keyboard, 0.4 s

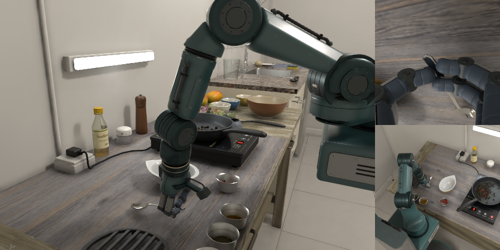R -22 401 606, -1 97 24, -58 19 -79, 0, tips 0 -9 109, 10 6 109, -10 1 107. Camera 426, 0 30 95, 100 -1 0

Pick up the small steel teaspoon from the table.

> a2 f18 s1 i1 j1
